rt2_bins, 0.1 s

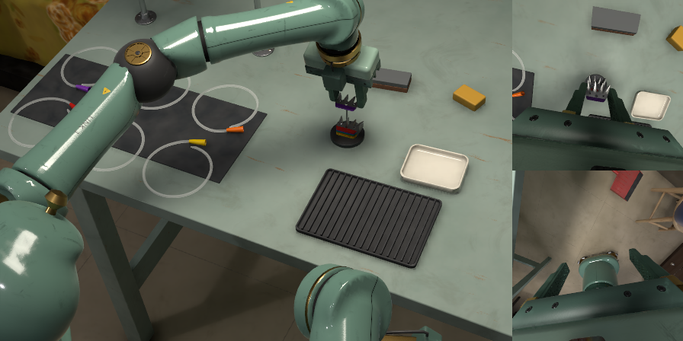R 535 -97 171, 0 0 -100, 0 -100 0, 110. L 721 470 88, 14 15 -98, 77 -64 1, 39. Camera 418 -507 1062, 9 66 -74, 97 -24 -10

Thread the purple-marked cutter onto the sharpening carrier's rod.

0 128 128 128 128 128 128 0 128 128 127 128 128 128 179
